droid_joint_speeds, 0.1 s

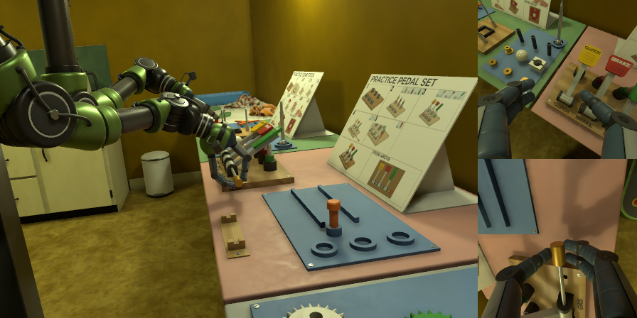R joints -64 18 71 -57 -60 -108, 438 240 41, 35 4 -94, -93 -14 -35, 15, tips 0 -15 144, 12 17 146, -12 17 146. L joints 73 -11 120 60 -96 48, 342 548 169, 60 43 -67, 58 -81 0, 69, tips 0 44 146, 12 -42 146, -12 -43 147. Torso joints 643. Base. Camera 492 -644 325, -5 97 -25, 100 3 -8

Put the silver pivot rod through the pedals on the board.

[-0.17, 0.43, -0.66, -0.15, -0.02, 0.32, 1.00, 0.000, 0.000, 0.000, 0.000, 0.000, 0.000, 0.000, -0.010, -0.009, 0.00, 0.00, 0.00, 0.00, 0.00, 0.00, 0.45, 0.000, 0.000, 0.000, 0.000, 0.000, 0.000, 0.000, 0.000, 0.000, 0.000, 0.000, 0.000, 0.00]
